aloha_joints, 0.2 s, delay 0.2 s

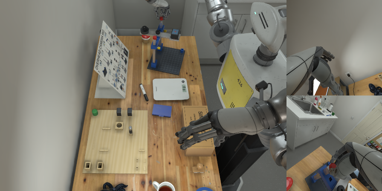R joints 59 111 -95 77 -78 97 -27, 253 -739 279, -1 1 -100, -100 0 1, 15, tips 16 34 134, 26 64 135, 7 66 135, -11 46 60. L joints 62 106 5 133 -87 87 -122, 384 286 659, 49 3 -87, -87 -1 -49, 104, tips 9 10 133, 25 -112 135, 6 -113 135, -11 -113 131. Torso joints 924. Base. Camera 571 541 1229, -9 -58 -81, -99 16 0
[1.082, 1.857, 0.085, 2.316, -1.518, 1.523, -2.133, 1.00, 0.009, 0.010, 0.133, 0.025, -0.112, 0.135, 0.006, -0.113, 0.135, -0.011, -0.113, 0.131, 1.034, 1.944, -1.653, 1.339, -1.366, 1.698, -0.479, 0.14, 0.016, 0.034, 0.134, 0.026, 0.064, 0.135, 0.007, 0.066, 0.135, -0.011, 0.046, 0.060, 0.924, 0.000, 0.000, 0.000]

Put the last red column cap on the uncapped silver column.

[1.083, 1.859, 0.082, 2.316, -1.517, 1.520, -2.134, 1.00, 0.009, 0.010, 0.133, 0.025, -0.112, 0.135, 0.006, -0.113, 0.135, -0.011, -0.113, 0.131, 1.019, 1.935, -1.664, 1.341, -1.357, 1.672, -0.472, 0.00, 0.015, 0.057, 0.126, 0.023, 0.053, 0.131, 0.006, 0.054, 0.130, -0.011, 0.046, 0.061, 0.924, 0.000, 0.000, 0.000]
